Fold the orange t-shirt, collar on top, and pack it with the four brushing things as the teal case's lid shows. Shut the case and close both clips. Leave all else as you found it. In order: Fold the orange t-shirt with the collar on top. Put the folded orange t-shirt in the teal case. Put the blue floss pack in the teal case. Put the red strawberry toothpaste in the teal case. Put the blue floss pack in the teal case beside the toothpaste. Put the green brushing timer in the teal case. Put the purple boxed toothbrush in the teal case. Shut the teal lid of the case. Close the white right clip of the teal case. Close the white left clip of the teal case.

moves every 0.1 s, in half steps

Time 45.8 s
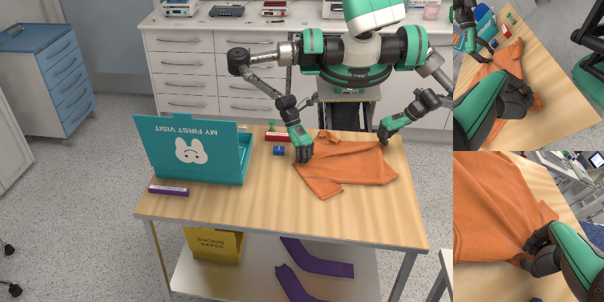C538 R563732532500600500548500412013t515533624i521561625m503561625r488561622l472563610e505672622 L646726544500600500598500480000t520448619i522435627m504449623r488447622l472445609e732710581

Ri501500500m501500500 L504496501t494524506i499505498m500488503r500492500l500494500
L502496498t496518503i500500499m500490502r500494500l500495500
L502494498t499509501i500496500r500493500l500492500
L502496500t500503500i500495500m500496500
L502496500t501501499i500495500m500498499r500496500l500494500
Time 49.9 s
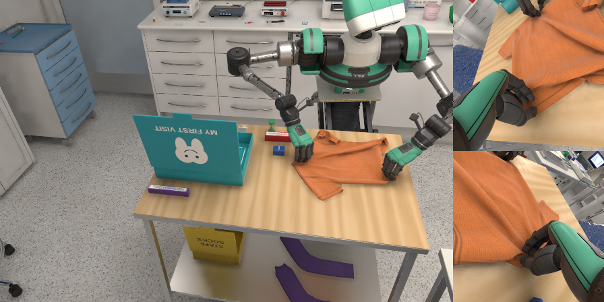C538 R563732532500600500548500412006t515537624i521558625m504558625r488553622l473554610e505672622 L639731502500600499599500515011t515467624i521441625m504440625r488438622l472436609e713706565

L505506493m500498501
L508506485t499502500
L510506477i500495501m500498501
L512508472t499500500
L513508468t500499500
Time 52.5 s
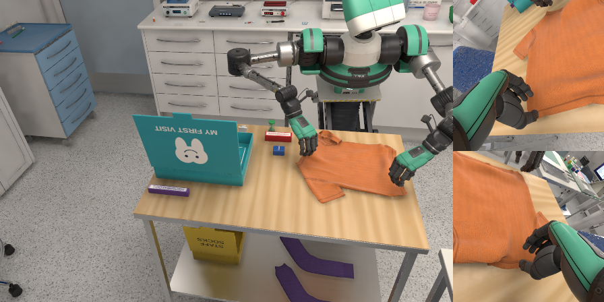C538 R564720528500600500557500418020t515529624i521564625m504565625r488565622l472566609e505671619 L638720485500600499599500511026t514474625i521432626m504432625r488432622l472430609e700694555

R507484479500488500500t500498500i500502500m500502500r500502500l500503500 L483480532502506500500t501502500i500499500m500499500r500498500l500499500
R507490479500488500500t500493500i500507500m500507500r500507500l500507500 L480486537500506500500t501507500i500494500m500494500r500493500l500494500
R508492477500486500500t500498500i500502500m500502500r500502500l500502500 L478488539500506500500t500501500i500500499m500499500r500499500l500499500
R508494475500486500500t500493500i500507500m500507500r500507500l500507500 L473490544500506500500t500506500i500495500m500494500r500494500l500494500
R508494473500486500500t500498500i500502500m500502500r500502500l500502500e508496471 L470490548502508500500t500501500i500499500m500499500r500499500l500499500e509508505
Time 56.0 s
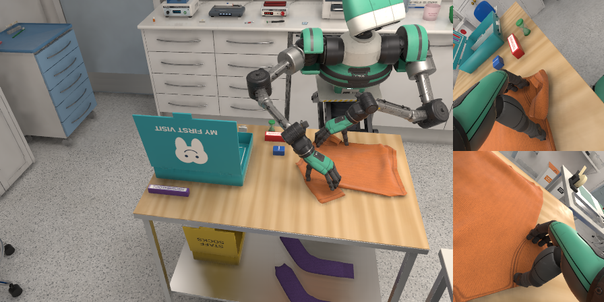C538 R572732497500600500593500464072t515504624i521590626m504590625r488591622l472593608e524680582 L595731551499600500599501484094t515509624i521401626m504398625r487398622l472399604e693714565

Lm500500501
Li500494498
R500500498
R499500496 L500502502i501494497
R497500491
R496498487 L499502504i501495498
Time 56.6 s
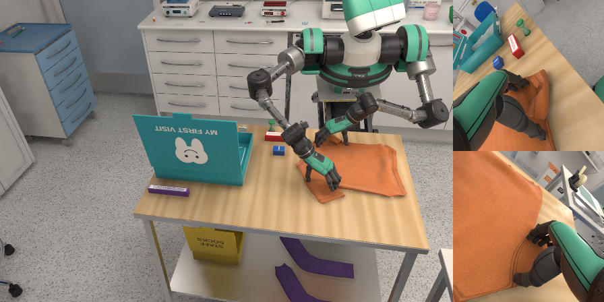C538 R572732496500600500593500464072t515504624i521590626m504590625r488591622l472593608e525680581 L595731551499600500599501484096t515509624i521399626m504398626r487398622l472399604e694714565

R495498483 L501504506
R495500483 L501504506i500495497
R495500483 L501502506i500495497
R495500483 L499502506i500494497
R495500481 L499502506i501494497
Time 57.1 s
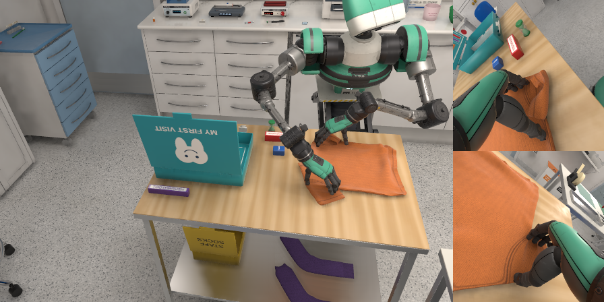C538 R571732491500600500593500464072t515504624i521590626m504590625r488591622l472593608e528680578 L595731552499600500599501484096t515509624i521397625m503397625r487398622l472399604e694714566

R496500483 L501502506i501493497m501501500
R496500485 L501502506i500499499
R498498490 Li500501500
R497498493 L499502504
Li500499500
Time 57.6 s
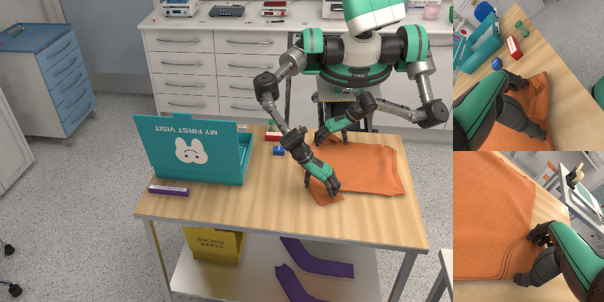C538 R570732488500600500593500464072t515504624i521590626m504591625r488591622l472593608e531680575 L595731553499600500599501484095t514509624i521400626m504398625r487398622l472399604e694714566

hold
Li500497499
R500500500
Li500498499
R500498500i499499499m500499500l500499500 L502498502t501499500i500499499
R500486500e498486500 L502486500m501501500
R502472502t500502500i500498500m500498500r500498500l500498501 L502470498t501498500i500499499m500502500r500501500l500501500
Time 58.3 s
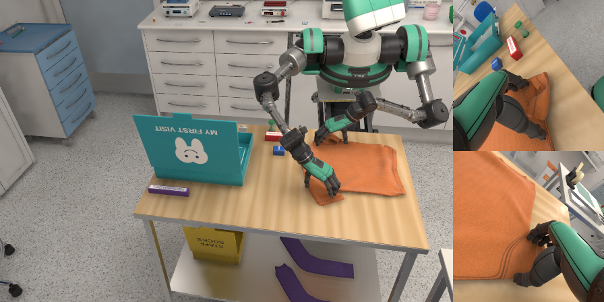C538 R570732488500600500593500464071t515504624i521589625m504590625r488591622l472591608e531679575 L596730553500600500599500484093t515508624i521401626m504398625r487398622l472399604e694714565

R501458504l500496501 L505452497t500491502i500499500m500503500r500505500l500504502
R501454508t500504500i501497500m500497500r500497500l501497501 L509446495t500478503i500506501m500506500
R501456508t500507500i500495500m500499500r500493500l501494500 L513452492t500499500i500494498m500501500r500501500l500499500
R502468514500502500500t500501500i500499500r500498500l500497500 L519464493t500502498i500499498m500504500r500503500l500501500
R504480525502504500500t500505500i500495500m500495500r500496500l500497500 L528478490500502500500t500507498i500499498m500503500r500503500
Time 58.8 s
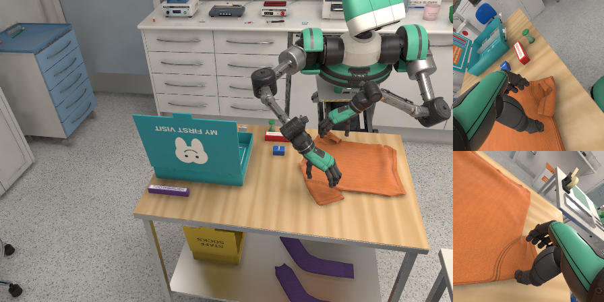C538 R570723490500600500593500463063t515509624i521585625m504588625r488585622l473586609e528675577 L597720551500600500599500484079t515497626i521402626m504402625r488402622l472403606e693710562

R502486537t500505500i500494500m500491500r500495500l500495500 L538486490t500500499i500507500m500505500l500502501
R504490551500504500500m500494500r500495500 L550490487t500496500m500505500r500504500l500504502
R503492563500506500500t500507500i500495500m500494500r500493500l500496500 L559492487500502498500t500495500i500508500m500505500r500507500l500508503
R503494571500506500500t500504500i500495500m500495500r500495500l500496500 L565494486t500496500i500504500m500505500r500509500
R503494573500506500500t500507500i500492500m500491500r500492500l500492500e454488562 L569496484500504500500t500493500i500506500m500508500r500506500
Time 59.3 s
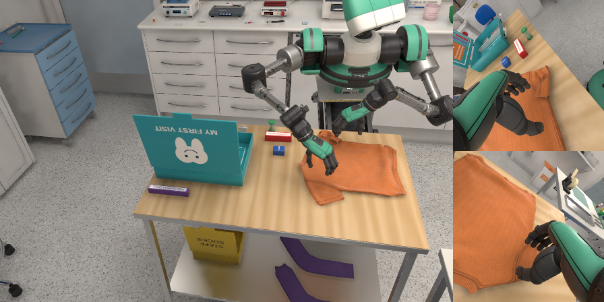C538 R571719503500600500591500459046t515516624i521577625m504578625r488577622l473579609e519675588 L611717548500600499598500482071t515496624i521411625m504410625r488411622l472411609e703709564

R503496573502506500500t500510500i500490500m500490500r500495500l500496500 L569496484t500490500i500505500m500505500r500504500l500505500
R504498569502506500500t500511498i500495499m500498499r500495500l500496500 L569498484502502500500t500489500i500508500m500507500r500504500
R504500565t500499500i500500501m500499500r500498500l500499500 L565500486t500497500i500504500m500505500r500505500l500504500
R504502565500504498500t499500500i500497500m500496500r500495500l500495500 L567506486t500497500i500505500m500505500r500505500l500504500
R504506565500504498500t499500501m500496500r500495500 L569510484t500497500i500505500m500505500r500505500l500505500
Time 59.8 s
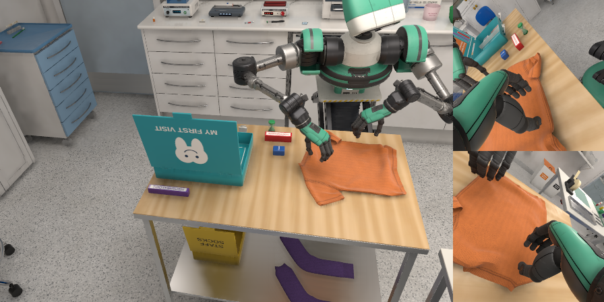C538 R572719520500600499589500455033t515523624i521570626m504571625r488570622l473572609e510673602 L627717544499600500598501480053t515487625i521418626m504419625r488418622l472417609e716710568

R504512565502504500500i500494500m500495500r500495500l500495500 L571514485m500505500r500505500
R504516563502504500500t500504500i500495500m500495500r500495500l500495500 L567518484t500496500i500505500m500505500r500505500l500504500
R504520555502504500500t500504500i500496500r500495500l500495500 L559522487t500496500i500505500m500505500r500505500l500505500
R502522543t500504500i500496500m500495500l500496500 L546526489t500496500i500505500m500505500r500506500
R500526526500502500500t500504500 L531532495t500496500i500505500l500503500
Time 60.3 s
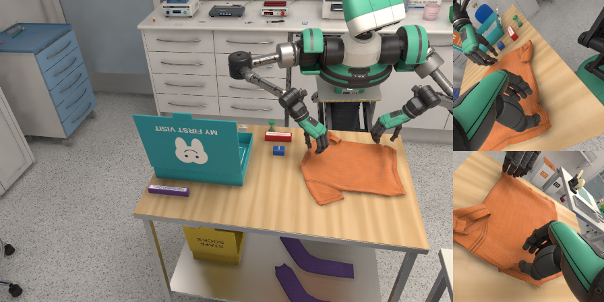C538 R573723535500600500588500452019t515528624i521562625m504563625r488562622l472565609e506673614 L643722541499600500598501480039t515481625i521426626m504427625r488426622l472425609e727710576

R500534512500502500500t500504500 L515538496t500494499m500501500
R501538504t501508498i500495498m500498499 L504542499t499500500i500501500
R500536500t500500501i500499500m499500500 L500538500t500499500
R500530500t500503499i500498500m500499500r500497500l500497500 L500530502m500501500
Rt501511497i500495499m500497499r500494500l500494500 L500516502
